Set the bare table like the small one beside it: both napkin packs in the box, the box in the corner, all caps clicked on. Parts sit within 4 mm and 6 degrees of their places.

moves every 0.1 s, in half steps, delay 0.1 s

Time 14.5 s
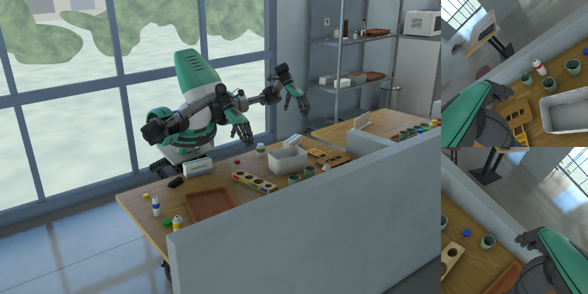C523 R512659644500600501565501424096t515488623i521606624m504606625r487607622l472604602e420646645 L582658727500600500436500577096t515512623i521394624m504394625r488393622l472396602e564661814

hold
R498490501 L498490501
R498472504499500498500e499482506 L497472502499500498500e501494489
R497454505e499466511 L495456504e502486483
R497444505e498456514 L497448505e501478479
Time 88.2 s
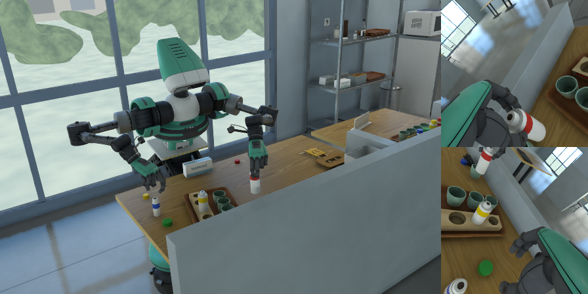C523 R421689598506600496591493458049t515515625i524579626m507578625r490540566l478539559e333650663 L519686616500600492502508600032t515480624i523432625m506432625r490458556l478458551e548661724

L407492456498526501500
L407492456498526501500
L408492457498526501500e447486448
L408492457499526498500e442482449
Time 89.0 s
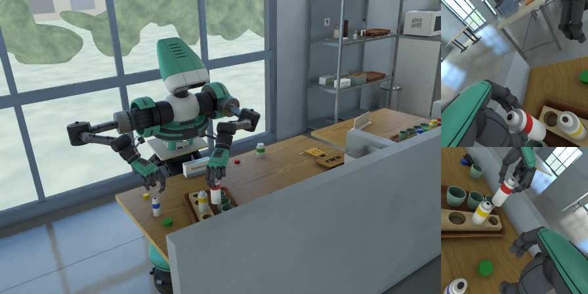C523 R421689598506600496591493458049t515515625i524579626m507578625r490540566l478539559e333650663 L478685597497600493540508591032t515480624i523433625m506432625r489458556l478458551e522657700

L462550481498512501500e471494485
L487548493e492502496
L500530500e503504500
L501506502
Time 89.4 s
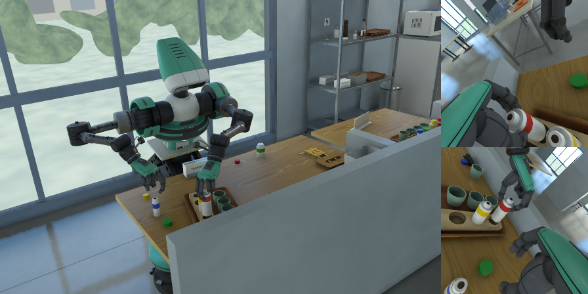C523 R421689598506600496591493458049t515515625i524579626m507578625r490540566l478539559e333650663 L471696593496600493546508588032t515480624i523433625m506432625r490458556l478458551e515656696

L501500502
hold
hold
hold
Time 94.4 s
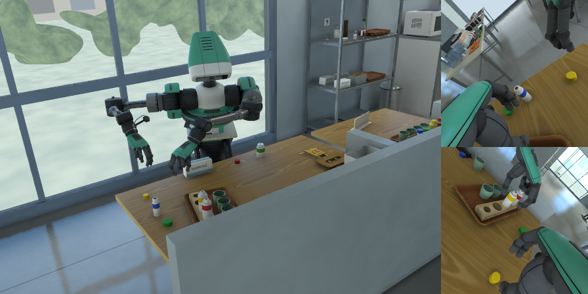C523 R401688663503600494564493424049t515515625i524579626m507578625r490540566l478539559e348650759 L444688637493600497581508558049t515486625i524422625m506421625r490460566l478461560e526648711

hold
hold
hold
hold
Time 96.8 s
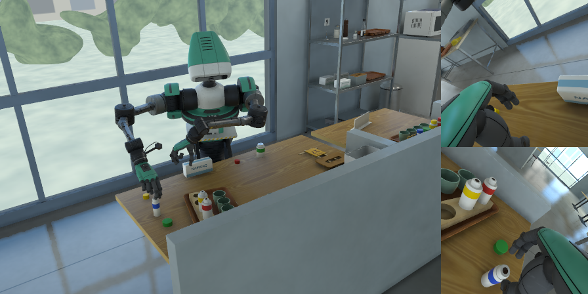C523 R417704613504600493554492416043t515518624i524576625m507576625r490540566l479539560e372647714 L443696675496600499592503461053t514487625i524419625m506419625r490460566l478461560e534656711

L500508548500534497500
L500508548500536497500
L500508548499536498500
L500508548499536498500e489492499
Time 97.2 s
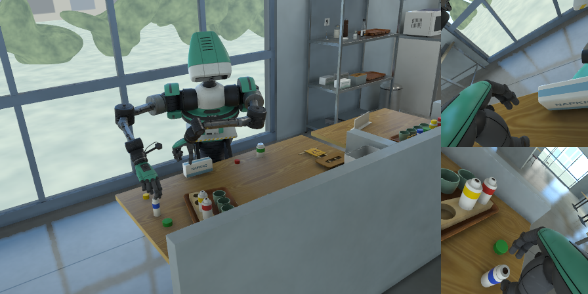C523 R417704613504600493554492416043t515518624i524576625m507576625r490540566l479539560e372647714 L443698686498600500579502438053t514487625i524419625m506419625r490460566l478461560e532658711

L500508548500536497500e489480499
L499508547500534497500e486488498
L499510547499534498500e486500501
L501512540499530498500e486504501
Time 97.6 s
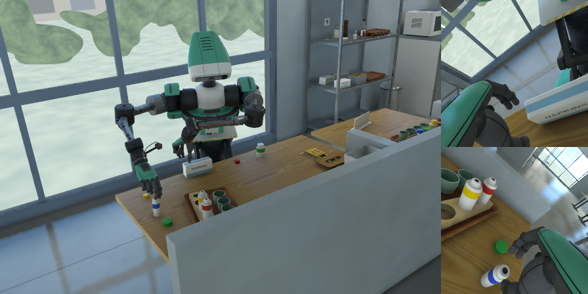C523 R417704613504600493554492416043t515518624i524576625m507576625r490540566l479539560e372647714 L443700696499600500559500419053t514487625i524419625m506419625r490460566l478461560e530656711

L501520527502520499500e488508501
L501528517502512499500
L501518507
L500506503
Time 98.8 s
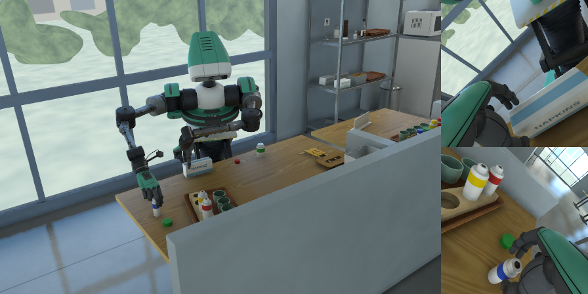C523 R417714613503600494554493416043t515518624i524576625m507576625r490540566l479539560e373651713 L443712703501600500544499410053t514487625i524419625m506419625r490460566l478461560e526661712

hold
Rt500503500i500498500m500498500 Lt501496500i500503500m500503500
Rt500505500i500496500m500496500 Lt501494500i500505500m500505500
R500500500i500496500m500496500 Li500505500m500505500
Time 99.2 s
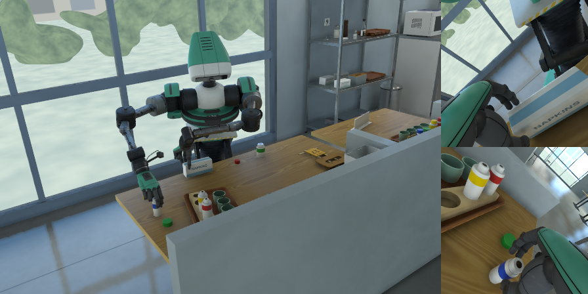C523 R417714613503600494554493416041t515519624i524575625m506575625r490540566l479539560e373651713 L443713703501600500544499410050t515486625i524421625m506420625r490460566l478461560e526662712

Rt500504500i500496500m500496500 Lt500496500i500505500m500505500
Rt500504500i500496500m500496500 Lt500496500i500505500m500505500
Ri500496500m500496500 Lt500496500i500505500m500505500
Rt500504500i500496500m500496500 Lt500500499i500501500m500501500
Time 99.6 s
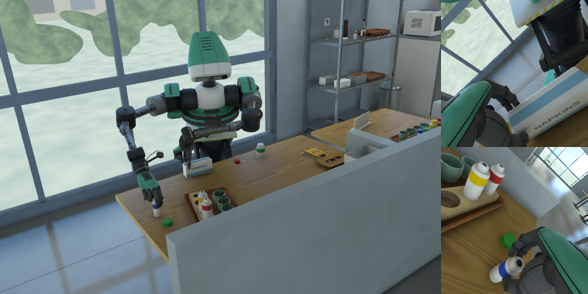C523 R417714613503600494554493416031t515524624i524570625m506569625r490540566l479539560e373651713 L443713703501600500544499410041t515482625i524426626m506426626r490460566l478461560e526662712

Rt500504500i500496500m500496500 Lt500494499i500502499m500502499r500500499l500500499
Rt500504500i500496500m500496500 Lt500488498i499505499m500504498r500500497l501500497
Rt500500499i500501500m499500500 Lt501484497i499507499m500506498
Rt500506498i499499499m500498499r500500499l500500499 Lr500500497l501499497
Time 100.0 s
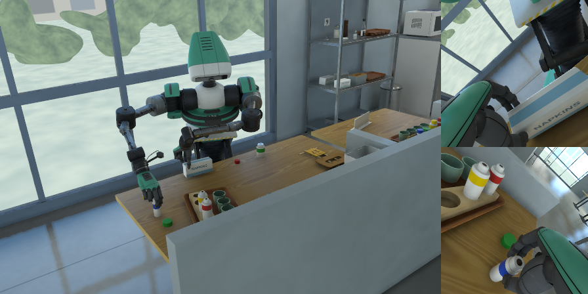C523 R418714613503600494554493416025t515526625i524566625m506566625r490540566l479539560e373651713 L443713703501600500544499410039t515480624i524427625m506427625r490460564l479461558e526662712

Rt501511497i499496499m500496498r500500497l500500497 Li500508498m500507498r500500497l501499497
R501494502t501514497i499493499m500494498l501500497 L500494500
R506474505r500500497 L506472501498498501500r500500497l500500498
R517454509i499493498m500493498r500500497l501501497 L516448500498494501500l500500498e526474495
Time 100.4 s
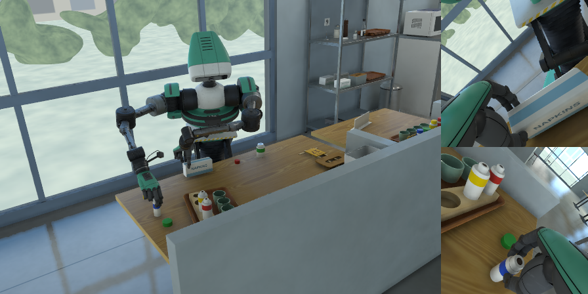C523 R418714613503600494554493416023t515528624i524567625m506566625r490540564l479539557e373651713 L443712703501600500544499410038t515480624i524427625m506427625r490460561l479460555e526662712

R545454526r500500497 L544448501498482501500i499507499r500499497l500500498e563474496
R570466541r500500497 L571462503498470501500e596486503
R584476549t501513497r500500497l500500498 L588476502498464501500r500499498l500499498e615494514
R591480551 L592484501498462501500e615496524
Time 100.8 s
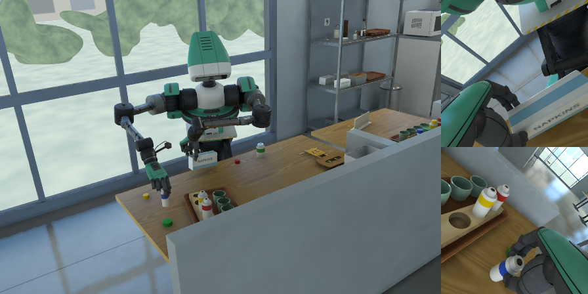C523 R429705620503600493554493416023t515528624i523566625m507565625r490540560l479540554e372646715 L454702703500600498558498419038t515480624i524427625m506427625r490459558l479460552e539657711

R592484553r500501497l500500498e508478494 L592488501500462500500e614494535
R589486552e513478490 L594488503499462498500r500499499l500499499e608492545
R585484550e517482486 L594488503497462500500e604490556
R580488547r499501499l500501499e520488484 L591486503498462501500e598490563
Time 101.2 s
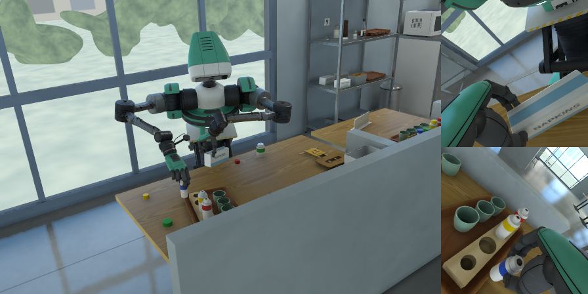C523 R448702631503600493554493416023t515528624i523566625m507565625r491541557l479540552e373642714 L475700704501600496579497439038t515480624i524427625m506427625r490458557l478459551e565656719

R557504531 L592486501498462501500i499508499r499498499e591490571
R531520517 L594488503497462500500e584490579
R512516509r500502499l500501499 L592488501499462498500e576490585
R502506503 L591488503500462500500e569488591
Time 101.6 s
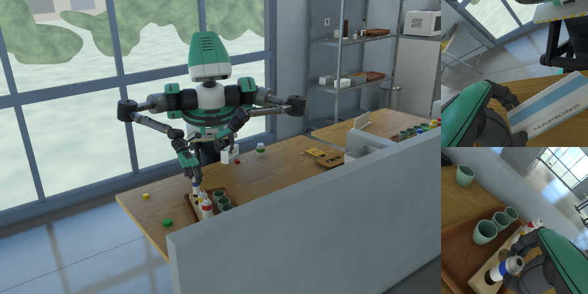C523 R459703637503600494554493416023t515528624i523566625m507565625r490541556l478541551e377641711 L495697704501600494593497464038t515480624i524427626m506427625r490457556l478458551e585654735

L592488504498462501500
L594488503497462500500
L592488501499464498500
L592486501499464498500
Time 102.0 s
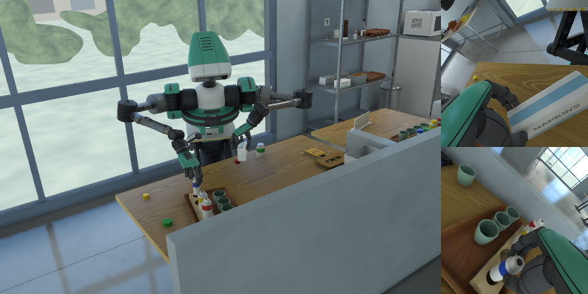C523 R459704637503600494554493416023t515528624i523566625m507565625r490543556l478542551e377641711 L515694705502600493600497493038t515480624i524427626m506427625r490457556l478458551e599652756

L592486501499462498500
L592488504499462498500
L594488503497462500500
L592488501497462500500
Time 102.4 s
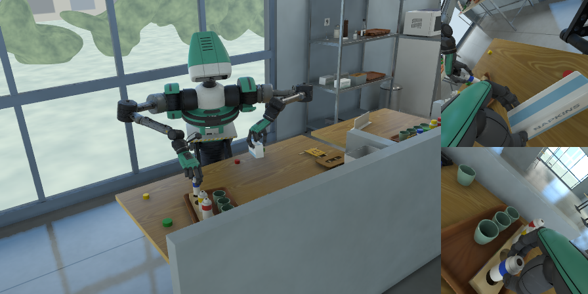C523 R459704637503600494554493416023t515528624i523566625m507565625r490543556l478542551e377641711 L536692705504600492598497521038t515480624i524427626m506427625r490457556l478458551e604649778

L592486501499462498500
L591486503499462498500
L591488503499462498500t502486497
L592488501498462497500e489498551
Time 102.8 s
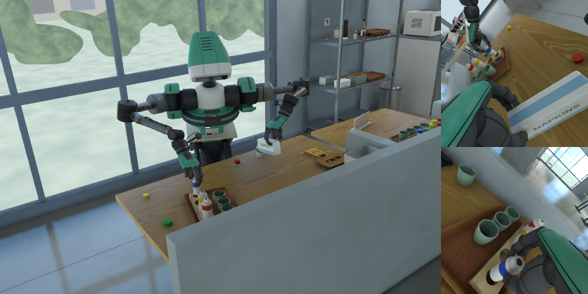C523 R459704637503600494554493416023t515528624i523566625m507565625r490543556l478542551e377641711 L556689705507599492587498549038t515480624i524427626m506427625r490457556l478458551e603647795

L592486501498462497500e489502544
L592486501499462498500
Rt500513497i500494499 L591488503500462497500
L591488503500462497500
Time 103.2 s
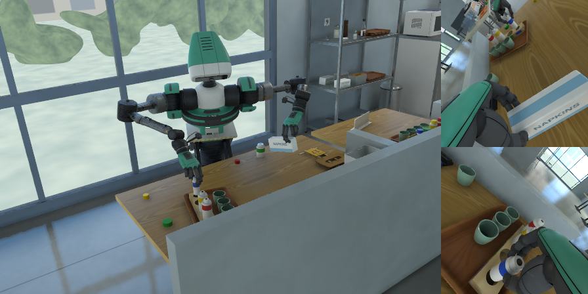C523 R459704637503600494554493416023t515528624i523566625m507565625r490543556l478542551e377641711 L577686706510599493570498572038t516480624i524427626m506427625r490457556l478458550e600646806

L592488501498462497500
L592486501498462497500
L591486503499462496500
L590488501500462497500e500504503
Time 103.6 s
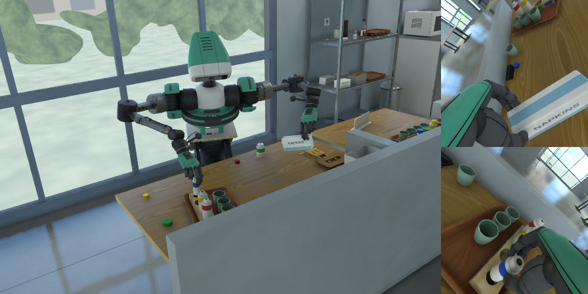C523 R459704637503600494554493416023t515528624i524566625m507566625r490543556l478542551e377641711 L597684706514599496546497589038t516480624i524427626m506427625r490457556l478458551e599645811

L591488500499462498500
L591488500499462496500
L591488503499462496500
L590486501499462496500
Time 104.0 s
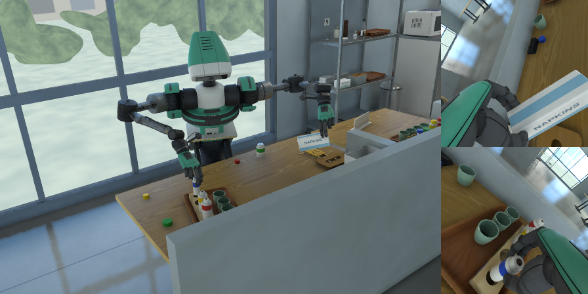C523 R459704637503600494554493416023t515528624i524566625m507566625r490543556l478542551e377641711 L617681706516599500519497598038t516480624i524427626m506427625r490457556l478458551e599645811

L591486500499462496500
L592488501499460496500
L592488501499462496500
L590488501499462496500
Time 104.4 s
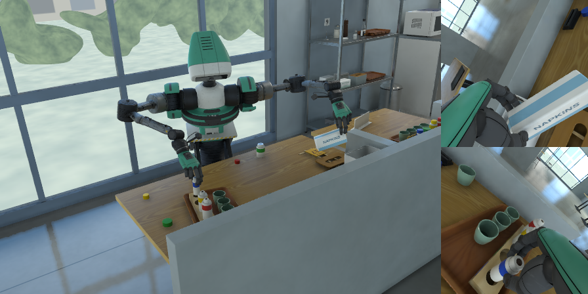C523 R459704637503600494554493416023t515528624i524566625m507566625r490543556l478542551e377641711 L638679707518598504489498599038t516480624i524427626m506427625r490457556l478458551e600644807

L590486501499462496500
L590488501500462497500
L588488499499464496500
L580492498499466496500
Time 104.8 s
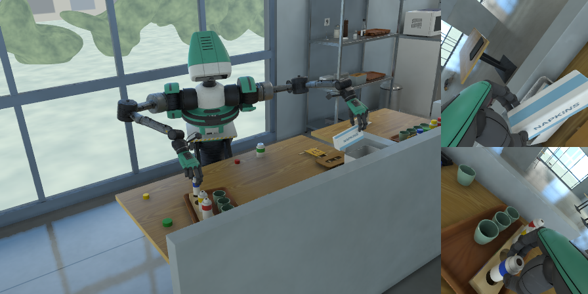C523 R459704637503600494554493416023t515528624i524566625m507566625r490543556l478542551e377641711 L658676707517598509461498592038t516480624i524427626m506427625r490457556l478458551e602644800

L556506500500476497500
L533518500500486497500
L513516500
Rt502513496
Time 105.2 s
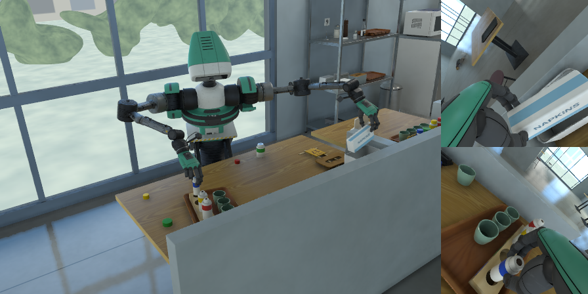C523 R459704637503600494554493416023t515528624i524566625m507566625r490543556l478542551e377641711 L669678707517598512447499585038t516480624i524427626m506427625r490457556l478458551e603646792

L500498500
hold
hold
L500506500497502502500
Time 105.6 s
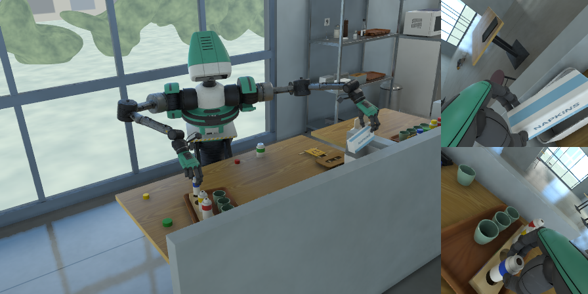C523 R459704637503600494554493416023t515528624i524566625m507566625r490543556l478542551e377641711 L669679707518598512447499585038t516480624i524427626m506427625r490457556l478458550e603646792

L500514500494502505500
L501530502
L501542502
L500548500
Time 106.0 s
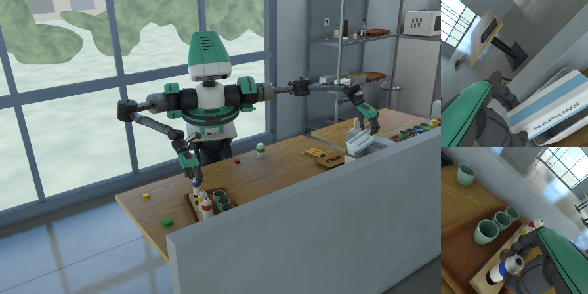C523 R459704637503600494554493416023t515528624i524566625m507566625r490543556l478542551e377641711 L669684707516598509448500585038t516480624i524427626m506427625r490457556l478458550e603646793

L500550500
L501548502
L502544503
L504538502
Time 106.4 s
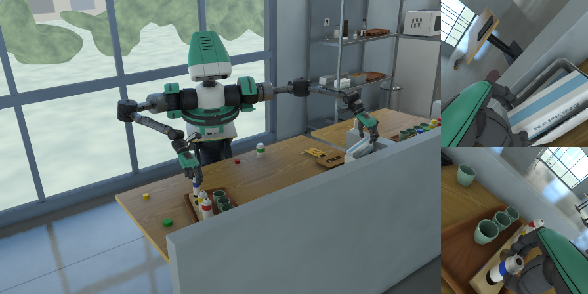C523 R459704637503600494554493416023t515528624i524566625m507566625r490543556l478542551e377641711 L669695707516598509448500585038t516480624i524427626m506427625r490457556l478458550e603646794

L503532500
L502526499t500486498i499508498m500506500
L500524500
R498504504500502497500 L500514500
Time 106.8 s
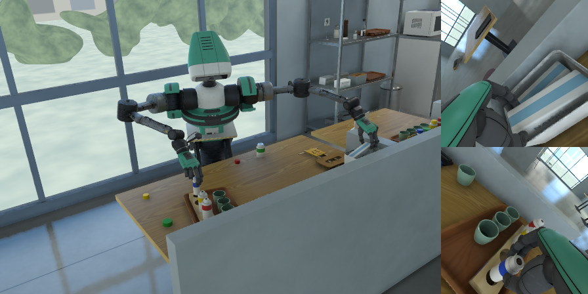C523 R459704637503600494554493416023t515528624i524566625m507566625r490543556l478542551e377641711 L670702707515598509448500585038t516480624i524427625m506427625r490457556l478458550e603646793

R495512506500504497500 Lt501489498i500506499m500504499
R495518504 L500496500t500496499i500502499m500501499
R498522501 L500494497t500501500i500499500m500499500
R500528500 L502496496t500501500i500499500m500499500
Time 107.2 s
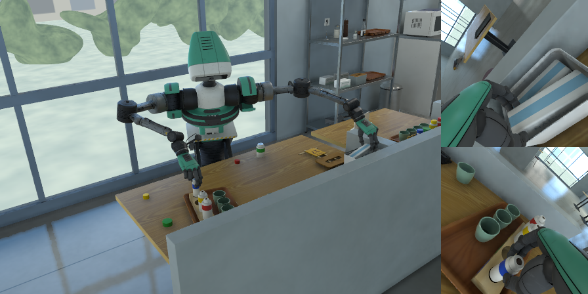C523 R458707638504600494552492415023t515528624i524566625m507566625r490543556l478542551e376642711 L670703707515598509448500585039t515481624i524427625m507427626r490457556l478458550e603647793

R501532502t500510498i499495499m499495498 L502496496
R501522502t500503499i500498499m500498499 Lt500501500i500499500m500499500
Rt500499500i500501500m500501500 Lt500504500i500496500m500496500
R498500501t500499500i500502500 Lt500504500i500496500m500496500r500502504l500501504
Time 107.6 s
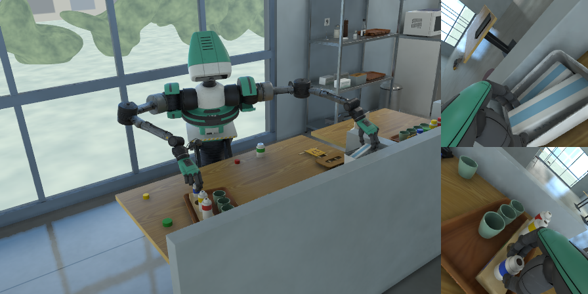C523 R459712638504600494552492415024t515527624i524566625m506566625r490543556l478542551e377644711 L670702706515598509448500585043t515483625i524425625m507425626r490457556l478458550e603647792

Rt500499500i500502500m500502500 Lt500502500r500501503l500501503
Rt500498500i500503500m500503500 Lr500502507l501502506
Rt500494500i500506500m500506500r500499501l500499501 Lr500501504l500500503
Rm500506500r500499502 Lr500500504l500500503
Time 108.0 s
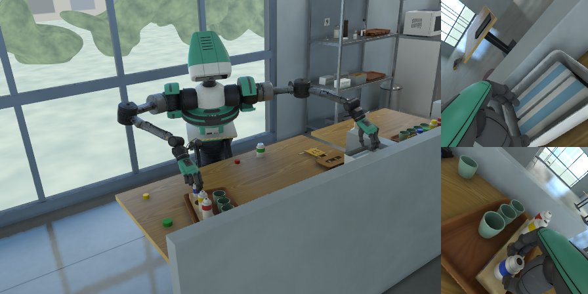C523 R458712638504600494552492415029t515525624i524569625m507569625r490543556l478542551e377644711 L670702706515598509448500585049t515486625i524422625m507421626r490459561l478460555e603647792

Rm500504500r500498506l501498505 Lr500500502l500500502
Ri499501500r500499504l501499504 Lr500500502
Rr500497504l501499506 Lr500500502
Rr500498503 L498492501498500501500r500500502l501500501
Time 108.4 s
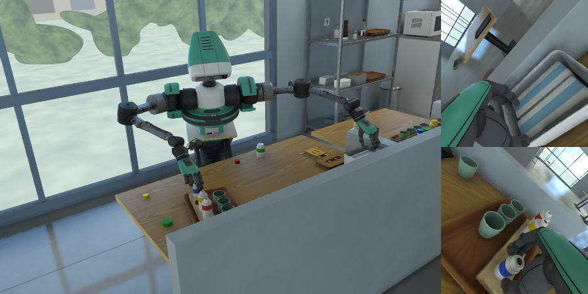C523 R458712638504600494552492415039t515520624i524574625m507574625r490541561l479540555e377644711 L670702706515598509448500585049t515485625i524422625m507421626r490459564l478460558e603647792

Rr500499503l500499504 L498484501497500502500m500500499r500501501
Rr500500502l500500502 L497486500492500503500r500501501
Rr500500502 L496494501491500505500l500501501
Rr500501501 L496500501489500506500e500504513
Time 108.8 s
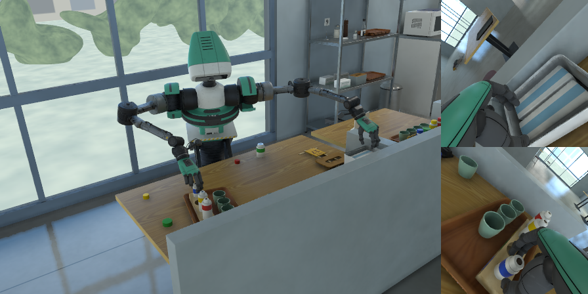C523 R458712638504600494552492415039t515520624i523574625m507574625r490539564l478539559e377644711 L670700706513599505448503585049t515485625i524422625m507422625r490460566l479460559e603646793

Rr500501501 L497500502489500506500
Rr500501501 L496498501489500506500
L496498501489500506500l501500500
L496498501489500506500
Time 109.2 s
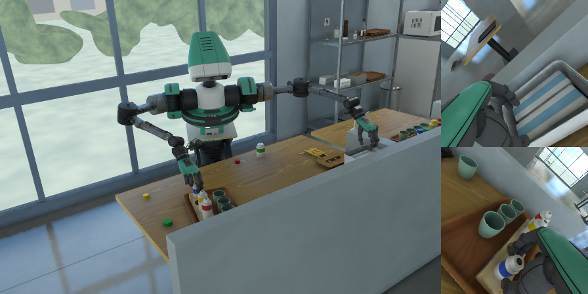C523 R458712638504600494552492415039t515520624i523574625m507574625r490540566l478539560e377645711 L669700706509600497448507585049t515485625i524422625m507421625r490460566l478461560e603647796

R500500500 L496500501489500506500
hold
hold
hold
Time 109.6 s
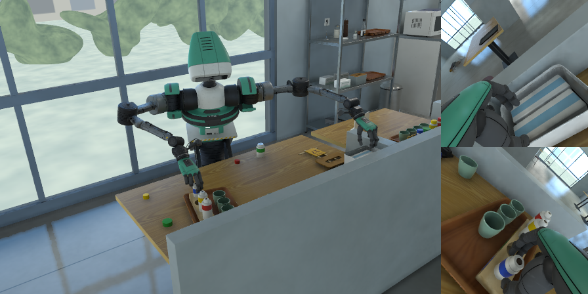C523 R458712638504600494552492415039t515520624i523574625m507574625r490540566l479539560e377645711 L668700706506599492448510585049t515485625i524422625m507421625r490460566l479461560e602646798

L499500498505500503500t500497500i500503500m500502500
L497500500511500507500t500491500i500508500m500508500
L497502500512500509500t500488500i500512500m500512500
L499502498511500507500t500488500i500512500m500511500
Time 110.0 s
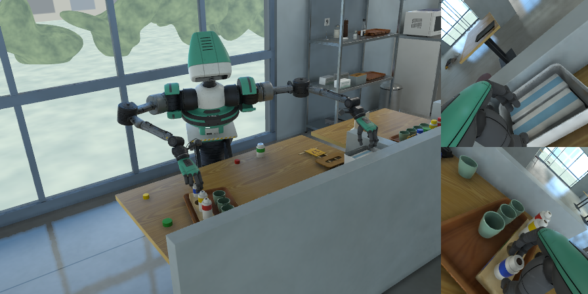C523 R458712638504600494552492415039t515520624i523574625m507574625r490540566l479539560e377645711 L667700706503600496447504585039t515480625i524427625m507426625r490460566l479461560e603647796

L499500498i500505500m500507500
Lt500496499i499502500m500502500r500500499
Lt500499500i500503500m500501500r501500500
Lt500496500i500505500m500505500r501500500
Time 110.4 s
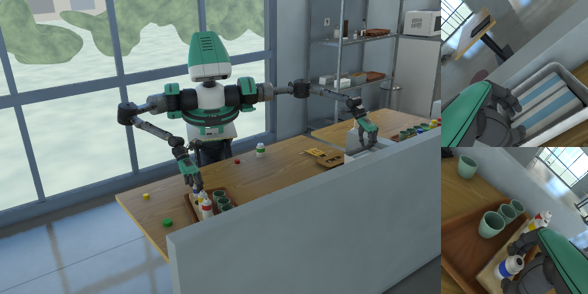C523 R458712638504600494552492415039t515520624i523574625m507574625r490540566l479539560e377645711 L667700706500600500447500585021t515470624i524435625m507435625r490460566l479461559e603647793

Lt500497500i500505500r500500501
Lt500495500i500506500m500505500r499500500
Lt500496500i500506500m500505500
Lt500496500i500506500m500505500
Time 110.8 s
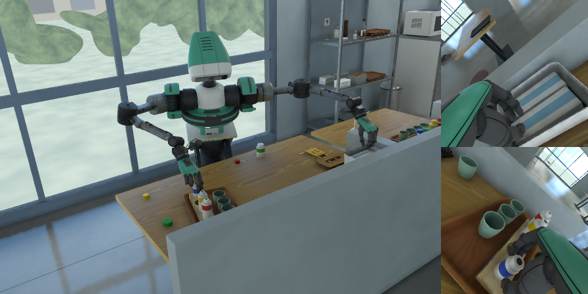C523 R458712638504600494552492415039t515520624i523574625m507574625r490540566l479539560e377645711 L667700706500600500447500585011t515467624i524442626m507440625r490460566l479461560e603647793

Lt500496500i500506500m500505500
Lt500495500i500505500m500505500
Lm500505500
L500502500t500495500
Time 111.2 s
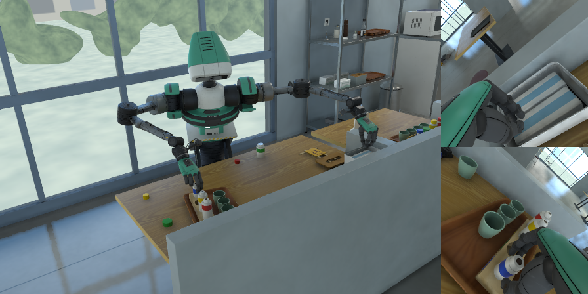C523 R458712638504600494552492415039t515520624i523574625m507574625r490540566l479539560e377645711 L667700706500600500447500585000t515461625i524448626m507447625r490460566l479461560e603647793

L500514500t500497499i499502499
L500528500t500492497i499504498m499503498r500500498l500499499
L500534500t501489496i498506497m499506497r500500497l500500497
L498532501t500496499i499502499m500502499l501500497
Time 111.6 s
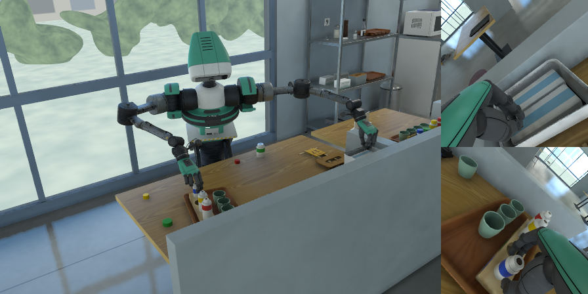C523 R458712638504600494552492415039t515520624i523574625m507574625r490540566l479539560e377645711 L667705706500600500447500585000t515458624i524450625m506449625r490460565l479461559e603648793

L500522500r500500497l501500497
L500516500r500500497
Lt501494498i499503499m499503499r500499498
L498510501t501489496i499506498m499505497r500499498l500499499
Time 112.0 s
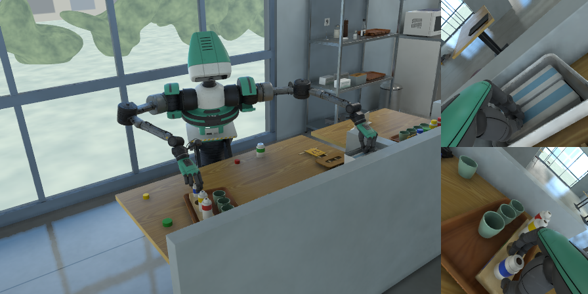C523 R458712638504600494552492415039t515520624i523574625m507574625r490540566l479539560e377645711 L667708706501600499447501585000t515458624i523449625m507449625r490460561l479461555e603648792

L496510498t502487495i498507497m499507497r500499498l500499498
L491510495503500500500r500499497
Ll500499498
Lr500499497l500499498
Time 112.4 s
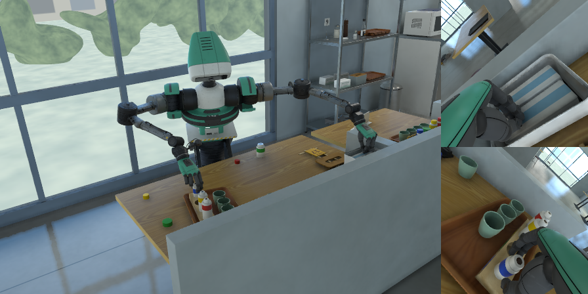C523 R458712638504600494552492415039t515520624i523574625m507574625r490540566l479539560e377645711 L666708705501600500447500585000t514457623i523451625m506450625r490459559l479460553e603648792

hold
Lr500499498l500499498
hold
L499508498r500499499
L493508498
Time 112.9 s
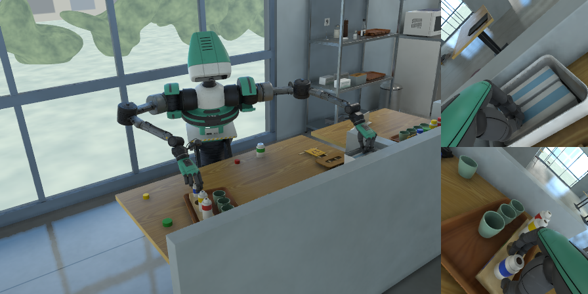C523 R458712638504600494552492415039t515520624i523574625m507574625r490540566l479539560e377645711 L666708705501600500447500585000t515457623i523450625m506451625r490458556l478458551e603648792

L489508496
hold
hold
hold
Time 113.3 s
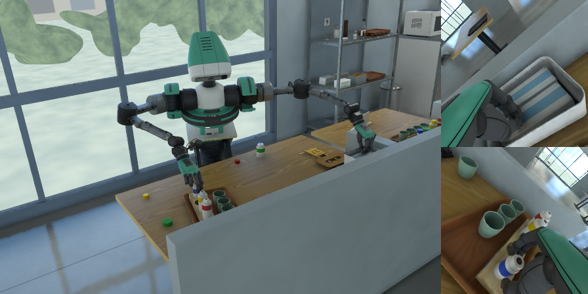C523 R458712638504600494552492415039t515520624i523574625m507574625r490540566l479539560e377645711 L664708704501600500447500585000t515457623i523450625m506451625r490457556l478458551e603648792

L498508501
hold
L498506501
L498490501
L500476500
L505484494
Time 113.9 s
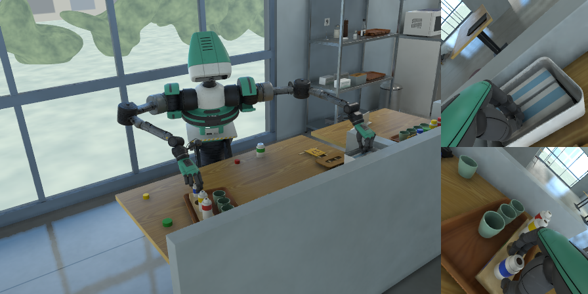C523 R458712638504600494552492415039t515520624i523574625m507574625r490540566l479539560e377645711 L664707704500600501447500585000t515457623i523450625m506451625r490457556l478458551e603648793

L505506491500498500500
L504520492
L503522498
hold
